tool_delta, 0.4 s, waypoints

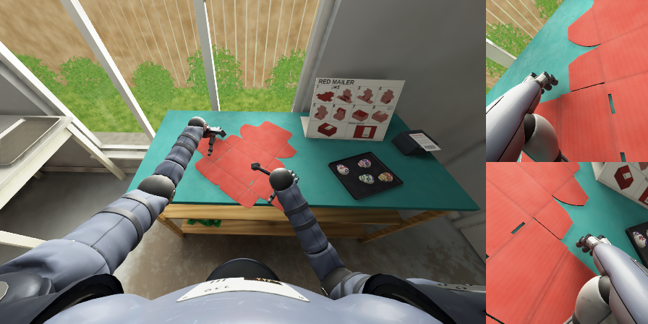R 153 632 332, -6 99 -9, 58 11 81, 96, tips 15 -36 107, 21 130 107, 4 130 108, -13 130 104, -31 125 83. L -142 634 592, -2 100 -7, -30 -7 -95, 96, tips 15 36 106, 21 -130 107, 4 -131 108, -13 -130 104, -31 -125 83. Base. Head 0 53. Camera 1449, 0 80 61, 100 0 0

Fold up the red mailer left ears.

R500501510500500500500t499500499i500500500m500500500r500500500l500500501 L500499510t500500500i500500501m500500500l500500501 B500500500
